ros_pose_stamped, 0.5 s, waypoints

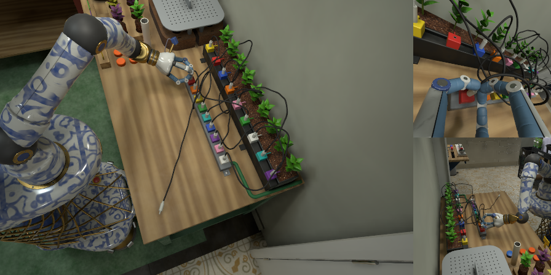R 635 207 90, 82 -44 -37, -44 -89 9, 0, tips 0 -12 133, 1 2 133, -9 5 132. Base. Camera 379 -404 929, 23 36 -90, 93 -35 9
pose: {position: {x: 0.6348, y: 0.2065, z: 0.0900}, orientation: {x: 0.811, y: -0.161, z: 0.539, w: 0.163}}
gripper: {position: 0.0003}
thumb: {thumb_x: 0.0000, thumb_y: -0.0120, thumb_z: 0.1326}
index: {index_x: 0.0009, index_y: 0.0023, index_z: 0.1326}
middle: {middle_x: -0.0087, middle_y: 0.0047, middle_z: 0.1319}
base: {forward: 0.0000, left: 0.0000, turn_left: 0.000}

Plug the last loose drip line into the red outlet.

pose: {position: {x: 0.6348, y: 0.2067, z: 0.0815}, orientation: {x: 0.811, y: -0.160, z: 0.538, w: 0.164}}
gripper: {position: 0.0185}
thumb: {thumb_x: 0.0000, thumb_y: 0.0080, thumb_z: 0.1156}
index: {index_x: -0.0241, index_y: -0.0137, index_z: 0.1026}
middle: {middle_x: 0.0153, middle_y: -0.0083, middle_z: 0.1069}
base: {forward: 0.0000, left: 0.0001, turn_left: 0.000}
